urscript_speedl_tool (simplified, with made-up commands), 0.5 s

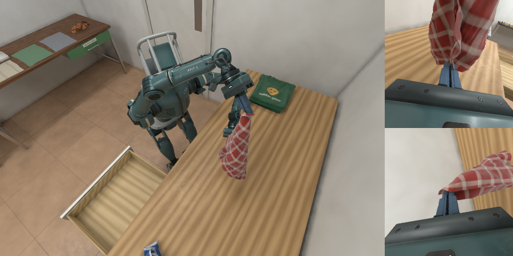R 184 488 411, 43 58 -69, -45 80 39, 3. L 198 930 492, -17 33 -93, -98 0 18, 2. Base. Camera 1902, -3 82 57, 100 4 0

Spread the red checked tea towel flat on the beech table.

right: speedl(in_tool([0.024, 0.026, 0.023, -0.17, -0.16, -0.04]), a=5)
right: rq_move(244)
left: speedl(in_tool([0.013, -0.025, -0.059, -0.06, -0.20, 0.05]), a=5)
left: rq_move(252)
set_base([0.000, 0.000, 0.000])
